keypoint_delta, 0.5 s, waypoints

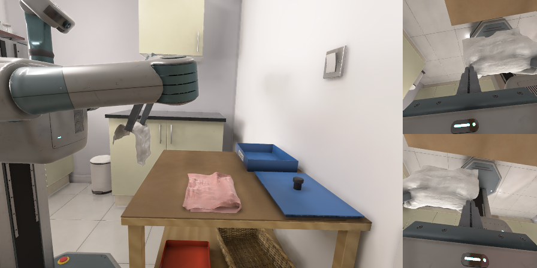R -277 130 795, -41 91 0, 0 0 -100, 2. L -280 133 987, -40 92 -1, 1 0 -100, 2. Base. Camera 278, 1 18 98, 100 -4 0

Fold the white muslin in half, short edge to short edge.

R534574501548516495548516504 L534574500547516505548515496 B500500500
